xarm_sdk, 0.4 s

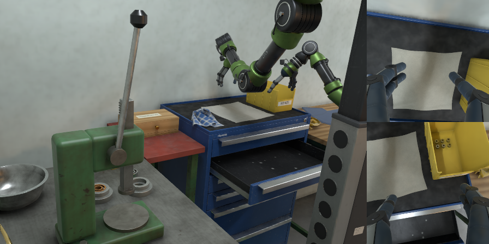R 481 -70 1111, 42 -1 -91, 11 -99 6, 126, tips 0 -73 146, 12 71 147, -12 71 147. L 695 121 1101, 14 0 -99, 21 -98 3, 86, tips 0 51 145, 12 -51 147, -12 -52 147. Base. Camera -917 1034 1489, 87 -36 -33, -36 -93 6
right.set_servo_cartesian([480.6, -69.6, 1111.1, 176.2, -24.7, 7.9])
right.set_gripper_position(850)
right.move_thumb(0.0, -72.6, 145.8)
right.move_index(11.5, 71.1, 147.0)
right.move_middle(-11.5, 71.1, 147.0)
left.set_servo_cartesian([694.6, 120.9, 1100.9, 178.3, -8.0, 12.3])
left.set_gripper_position(577)
left.move_thumb(0.0, 51.4, 145.3)
left.move_index(11.5, -51.1, 146.8)
left.move_middle(-11.5, -51.5, 146.9)
base.move(0.0, 0.0, 0.0)

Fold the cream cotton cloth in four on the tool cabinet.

right.set_servo_cartesian([478.6, -37.4, 1097.0, 177.3, -19.5, 9.1])
right.set_gripper_position(604)
right.move_thumb(0.0, -52.9, 145.3)
right.move_index(11.5, 51.3, 146.5)
right.move_middle(-11.5, 51.2, 146.5)
left.set_servo_cartesian([698.1, 121.8, 1082.1, 178.6, -6.4, 12.2])
left.set_gripper_position(372)
left.move_thumb(0.0, 37.9, 145.4)
left.move_index(11.5, -34.9, 146.8)
left.move_middle(-11.5, -35.8, 146.9)
base.move(0.2, 0.0, 0.0)
